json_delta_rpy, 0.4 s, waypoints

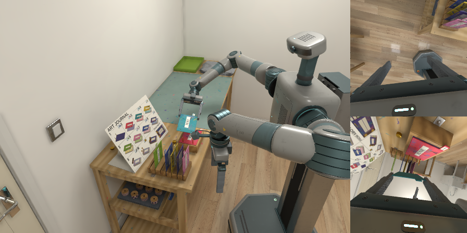R 547 -299 175, 22 92 -33, -97 19 -15, 107. L 473 310 289, 0 0 -100, 0 -100 0, 128. Base. Camera 612 986 1013, 1 -84 -55, -100 1 -4

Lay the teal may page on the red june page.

{"right": {"position": {"x": -25.8, "y": -4.6, "z": -61.1}, "rotation": {"roll": 10.2, "pitch": 5.9, "yaw": -7.6}, "grip": 0.74}, "left": {"position": {"x": 0.0, "y": 0.1, "z": 0.0}, "rotation": {"roll": 0.0, "pitch": -0.1, "yaw": 0.0}}, "base": {"forward": 0.0, "left": -0.1, "turn_left": 0.0}}
